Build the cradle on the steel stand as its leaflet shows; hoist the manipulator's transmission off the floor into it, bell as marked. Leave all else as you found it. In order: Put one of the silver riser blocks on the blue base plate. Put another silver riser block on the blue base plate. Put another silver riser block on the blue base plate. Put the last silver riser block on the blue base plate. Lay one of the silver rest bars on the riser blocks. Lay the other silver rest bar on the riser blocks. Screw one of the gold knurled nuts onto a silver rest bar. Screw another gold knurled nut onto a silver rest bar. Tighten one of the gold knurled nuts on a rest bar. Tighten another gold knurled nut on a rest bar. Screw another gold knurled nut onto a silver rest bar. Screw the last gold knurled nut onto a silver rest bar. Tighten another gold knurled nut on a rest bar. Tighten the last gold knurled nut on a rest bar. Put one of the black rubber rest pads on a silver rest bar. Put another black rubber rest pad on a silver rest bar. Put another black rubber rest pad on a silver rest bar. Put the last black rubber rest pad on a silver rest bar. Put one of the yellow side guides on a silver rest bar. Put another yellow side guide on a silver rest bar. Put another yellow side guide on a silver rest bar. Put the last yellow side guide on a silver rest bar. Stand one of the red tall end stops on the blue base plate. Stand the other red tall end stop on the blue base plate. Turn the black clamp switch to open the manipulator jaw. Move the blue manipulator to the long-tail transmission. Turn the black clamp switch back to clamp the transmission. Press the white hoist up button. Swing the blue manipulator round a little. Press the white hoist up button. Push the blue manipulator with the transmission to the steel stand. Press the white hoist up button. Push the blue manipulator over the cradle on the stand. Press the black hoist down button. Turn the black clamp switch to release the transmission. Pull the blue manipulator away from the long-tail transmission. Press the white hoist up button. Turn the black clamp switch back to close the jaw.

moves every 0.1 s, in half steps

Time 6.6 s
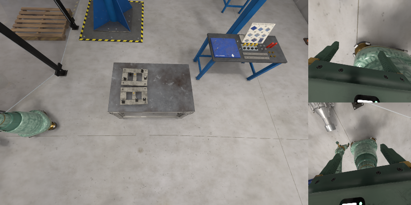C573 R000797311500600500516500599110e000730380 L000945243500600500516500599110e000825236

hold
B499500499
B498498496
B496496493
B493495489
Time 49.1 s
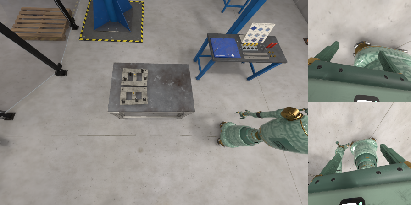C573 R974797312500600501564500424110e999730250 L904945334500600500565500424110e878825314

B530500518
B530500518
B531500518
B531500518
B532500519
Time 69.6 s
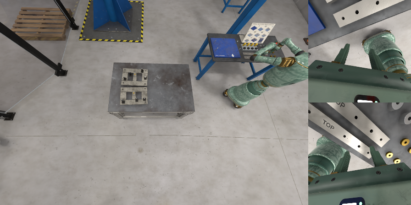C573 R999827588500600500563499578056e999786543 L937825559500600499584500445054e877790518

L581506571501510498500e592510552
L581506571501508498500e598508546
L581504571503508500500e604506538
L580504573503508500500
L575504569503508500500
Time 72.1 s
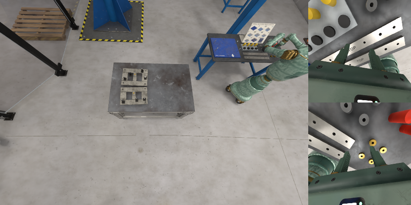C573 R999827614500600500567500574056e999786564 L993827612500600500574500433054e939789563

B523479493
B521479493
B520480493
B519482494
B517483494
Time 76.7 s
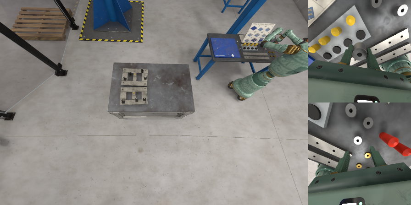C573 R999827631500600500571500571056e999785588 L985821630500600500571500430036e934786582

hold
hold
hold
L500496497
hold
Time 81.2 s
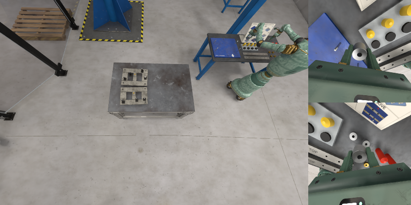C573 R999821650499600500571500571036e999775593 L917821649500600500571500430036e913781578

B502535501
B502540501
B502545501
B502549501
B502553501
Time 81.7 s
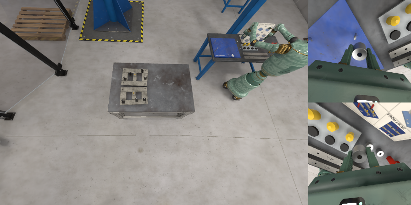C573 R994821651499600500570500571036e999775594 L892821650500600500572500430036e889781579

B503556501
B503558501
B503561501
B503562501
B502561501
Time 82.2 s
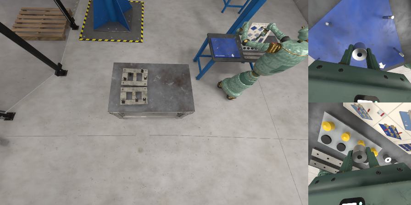C573 R960821652500600500570500571036e999775596 L857821651500600500572500430036e856781580

B502561501
B503561502
B503559502
B502557501
B502555501
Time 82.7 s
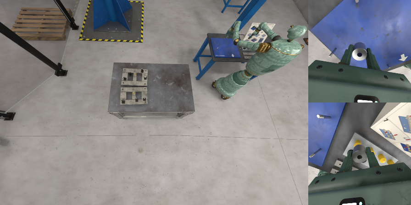C573 R926821653500600500570500572036e975775597 L823821651500600500572500431036e822781580

B503552501
B503548501
B502543501
B501538501
B501533501
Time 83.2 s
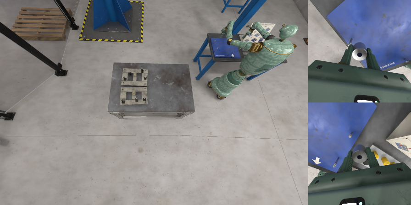C573 R901820654500600500569500572036e949775598 L798821651500600500572500431036e796781580

B501527500
B501522500
B501516501
B501510500
hold
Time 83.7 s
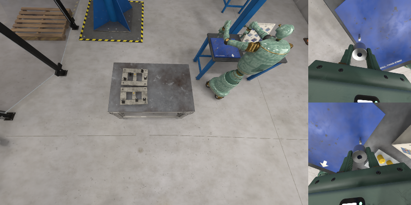C573 R892821654500600500569500572036e938775598 L789821651500600500572500431036e785781580

hold
hold
hold
R498502499 L498502499
R501524498 L502524501
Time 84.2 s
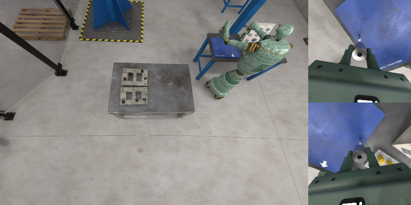C573 R892822654500600500569500572036e938775598 L789822651500600500572500431036e785781580

R504546498 L503546503
R503550500 L500550503
R501540498501500498500 L497540500
R500520497 L500520497
R501502498
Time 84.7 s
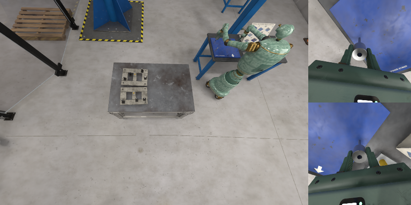C573 R892832654500600500569500572036e936779596 L789832652500600500572500431036e788785580

hold
hold
L500498500
hold
R500496497
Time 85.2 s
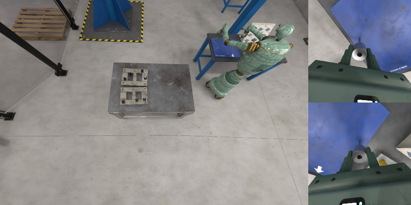C573 R893832654500600500569500572036e936779596 L789833652500600500572500431036e788785580

R500494497
hold
hold
hold
R500500500 L500498497
R500504500 L500500497
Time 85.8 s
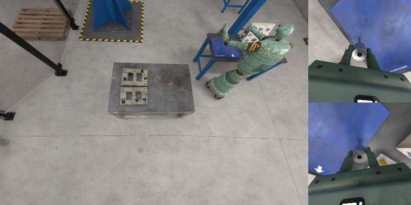C573 R892833654500600500570500572036e936779596 L789833652500600500572500431036e788785580

R501508498 L500506497
R501510498 L500510497
R501512498 L501512498
R500512497 L501510498
L500508497
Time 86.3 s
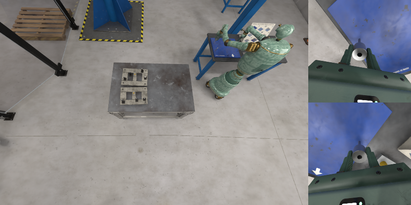C573 R893836654500600500570500572036e936780595 L789836652500600500572500431036e788786579

hold
hold
R501524498 L500524497
R501552498 L500550497
R501562498 L500560497
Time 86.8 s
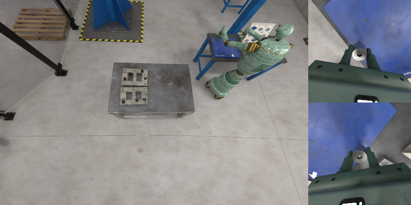C573 R893844654500600500570500572036e934782595 L789844652500600500572500431036e789787579

R500558497502500501500 L500558497
R500546497 L500546497
R501532498500500500518 L500530497502500501518
R500514497 L500514497
hold
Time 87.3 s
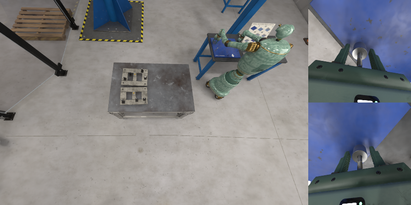C573 R892853654500600500570500572054e929783593 L789853652500600501572501431054e793789580

hold
R503494500 L500492500
R501458498 L500454500
R500418500 L501410498
R504402498 L508394496
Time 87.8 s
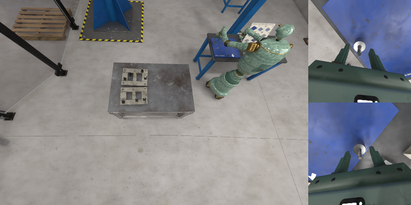C573 R893842654500600501570500572054e933783594 L789840652500600501572501431054e790788579

R511404496e538480514 L518396497
R536420491 L548420496
R563438488 L579444493
R582466483 L600472490
R591490480 L606492490
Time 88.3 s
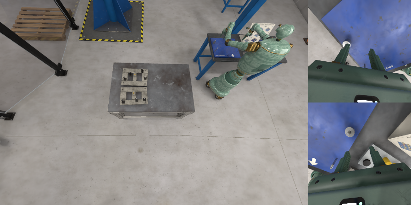C573 R907825651499600501570500572054e951782595 L808825650499600501572501431054e791786581

R595502478 L608502489
R597504478 L611502489
R599506476 L608500489
R589506478 L606500490
R554504485 L606502490
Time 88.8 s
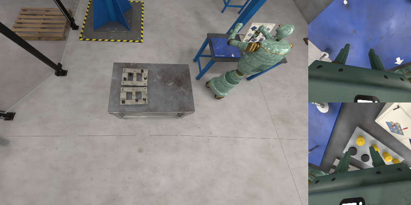C573 R932827645500600501570500572054e974785588 L838826648499600501572501431054e803788585

R518500494 L607502491e564506514
L607502491e569504514
L606500490e571498512
L606500490
L607502488
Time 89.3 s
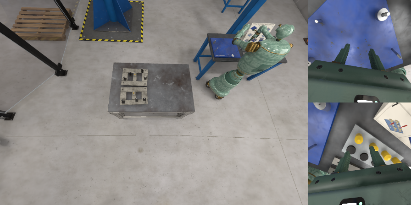C573 R933827645500600500569500572054e975785587 L868826645499600500572501431054e822787589

L607502488
L599500492
L559500495
L519498496
L498498499
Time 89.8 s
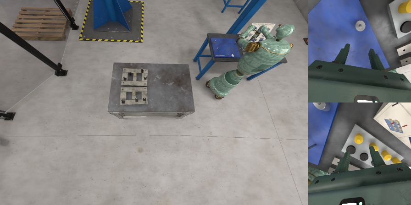C573 R933827645500600500569500572054e975785587 L885827644499600501572501431054e837784590

hold
hold
B500497500
B500491500
B500484500
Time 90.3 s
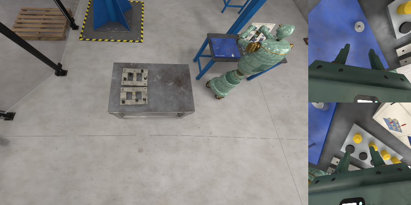C573 R935827645500600500569500572054e977785587 L887827644500600501572501431054e839784590

B500478500
B501472500
B501466500
B501460500
B501456500
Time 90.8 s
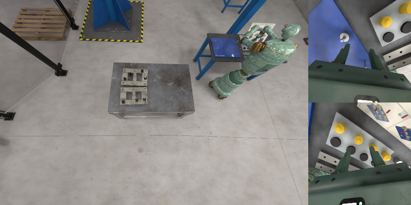C573 R954827646500600500570500572054e994785588 L906827645500600501572501431054e856784591

B500452500
B500447500
B501444499
B501442499
B501440500
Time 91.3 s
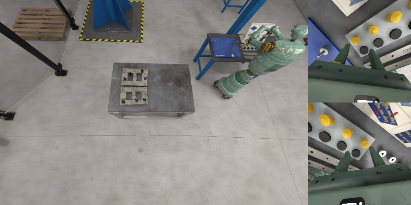C573 R985827647500600500570500572054e999785589 L937827646500600501572501431054e886784592

B501440500
B501439500
B501438500
B501440500
B501442499
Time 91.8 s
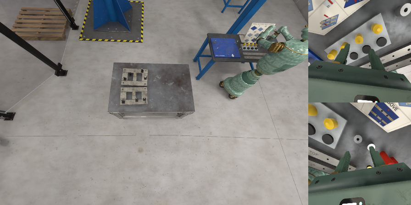C573 R999827648500600500570500572054e999785591 L971827647500600501572501431054e920784594

B501445499
B501446500
B501451500
B501455500
B500460500
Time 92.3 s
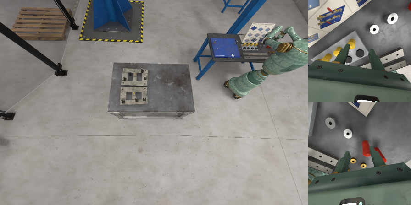C573 R999827649500600500570500572054e999785592 L999827648500600501572501431054e948784595

B500465500
B501472500
B501478500
B500484500
R498498499 B500490500
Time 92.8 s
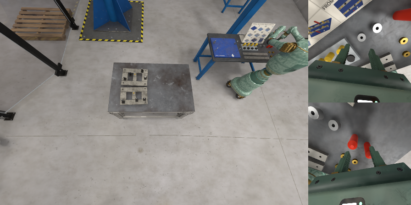C573 R999827650500600500570500572054e999785592 L999827649500600501572501431054e963784595

hold
hold
hold
hold
hold
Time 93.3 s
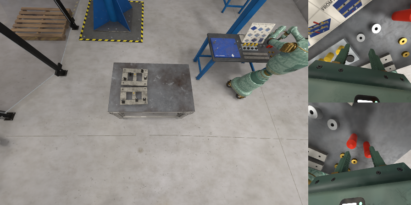C573 R999827650500600500570500572054e999785592 L999827649500600501572501431054e964784596

hold
L498506499
L501540498
L504576498
L507592498500502500500
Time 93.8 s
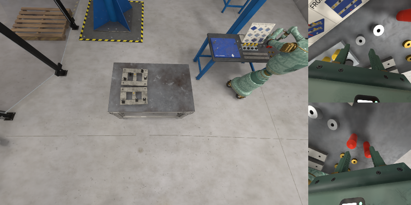C573 R999827650500600500570500572054e999785592 L999838649500600500572500431054e965787594

L504590498
L503580497
L501566498
L501546498
L500526500
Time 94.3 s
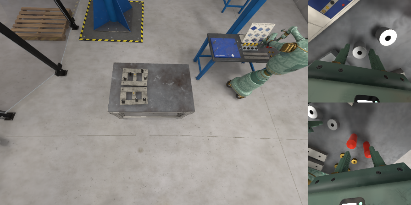C573 R999827650500600500570500572054e999785592 L999856648499600500572501430054e970789591

L500512500
hold
hold
L500500500500500500460
L498500499500500500460
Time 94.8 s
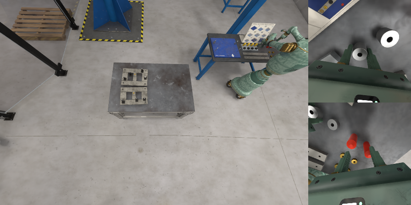C573 R999827650500600500570500572054e999785592 L999857649500600500572501430035e971789591

L501498498501500498461
hold
L500492500500500500500
L500458500
L500418500
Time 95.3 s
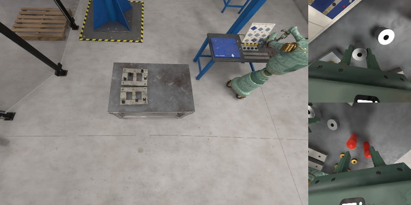C573 R999827650500600500570500572054e999785592 L999851649500600501572501430036e969790591

L498402499
L498402499
L493402499e483474520
R494498498 L484404500
R461498496 L459420499
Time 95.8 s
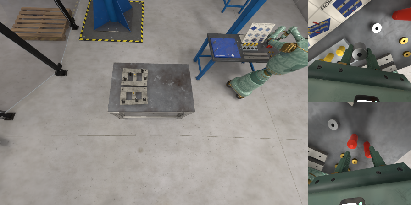C573 R999827650500600500570500572054e999785592 L999825648500600501572501430036e963785595

R427498496 L435440500
R413498495 L413470500
R413498495 L406490499e418502499
R414500493 L403500500e413498495
R419498494 L409502499
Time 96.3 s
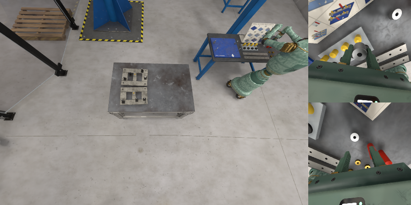C573 R999827649500600500570500572054e999784598 L986821649500600501572501430036e943785595

R453496497 L444502498
R484498497502500501500 L480500499
hold
hold
R500540500
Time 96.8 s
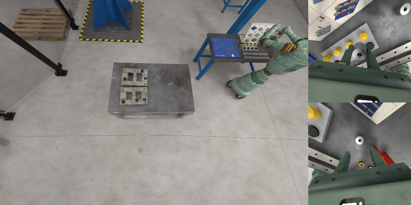C573 R999828649499600501570500571054e999784599 L982821648500600501572501430036e938786594

R500580500
R502594501
R502590501 L501496498
R501578498
R501566498
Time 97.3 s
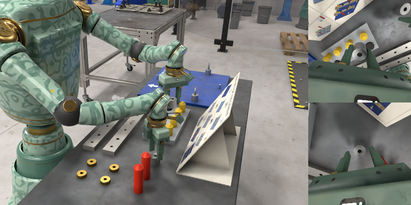C526 R508671485500600500544500410054e440613459 L524641532501600500410501456036e488605592

R498544499
R500526500
R500512500
hold
hold
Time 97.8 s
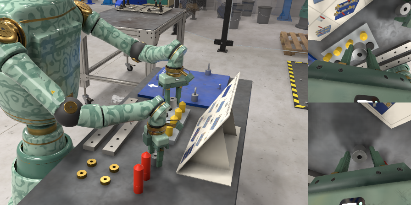C526 R508677485501600500544500410054e440615461 L524641532501600500410501456036e488605592

R498498499500502500460
R498498499500502500460
R500500500500500500464
hold
R498492499 L499498508
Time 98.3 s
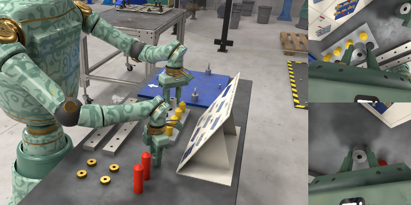C526 R508677485500600500544500410036e440615461 L524641532501600500410501456036e488605592

R498456499 L493498547
R499414502 L486496589
R499394504 L482496609e497494614
R499394502 L482498611
R494396504 L481498608
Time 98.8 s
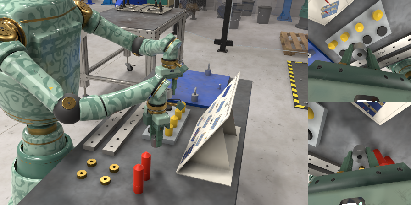C526 R508654485501600500544500410036e441609456 L520641557501600499410501456036e487605615

R482400513 L480498610
R458422531 L482498611
R437450549 L482498609e457492591
R425476557 L482496609e450490586
R422494560 L482496609
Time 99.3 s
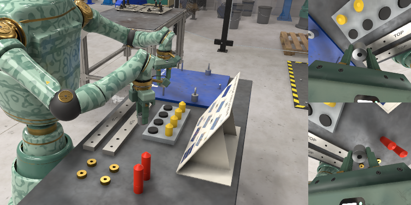C526 R493639496501600500544499410036e442602448 L516640587501600499410501456036e475603642

R418502563e493506495 L482498609
R422502558 L483498601
R452502535 L489496562
R483498511 L497496520
hold
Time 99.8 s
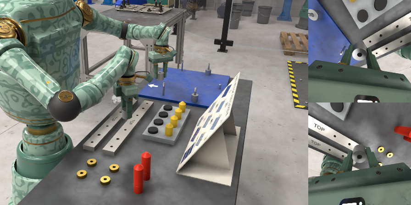C526 R480640506501600500544500410036e441603448 L513640604501600500410500456036e465597657

R500498500
hold
hold
B500501500
B500505500
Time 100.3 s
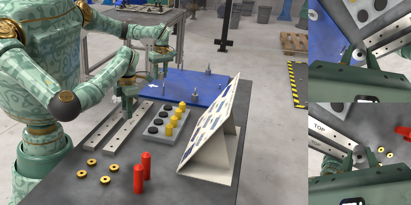C526 R481640506500600500544500410036e441603448 L513640604501600500410501456036e465597657

B500511500
B500516500
B500521500
B499527500
B499532500
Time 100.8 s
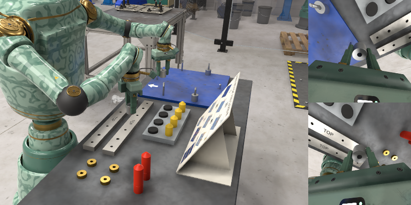C526 R484640517500600500544500410036e444603458 L516640615501600500410501456036e468597667

B499536500
B499541500
B500544500
B500548500
B499551500
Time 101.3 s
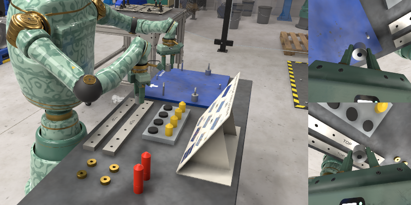C526 R492640541500600500544500410036e451603480 L524640638501600500410501456036e475597689

B499553500
B499554500
B499555500
B499557500
B499556500
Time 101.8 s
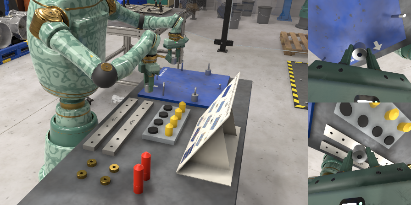C526 R501640571500600500544500410036e460603509 L533641668501600500410500456036e484597718

B499557500
B499556500
B499553500
B499551500
B499549500
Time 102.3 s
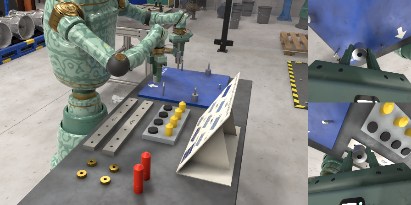C526 R509640599500600500544500410036e469603538 L542640697501600500410501456036e493597747

B500546500
B500542501
B499538500
B499533500
B499529500
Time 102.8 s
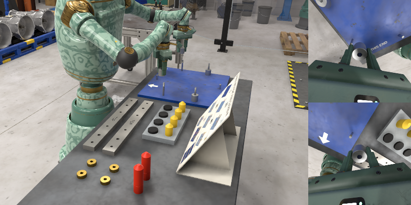C526 R516640620500600500544500410036e476602560 L548640717501600500410500456036e499597769

B500524500
B500519500
B500513500
B500507500
hold
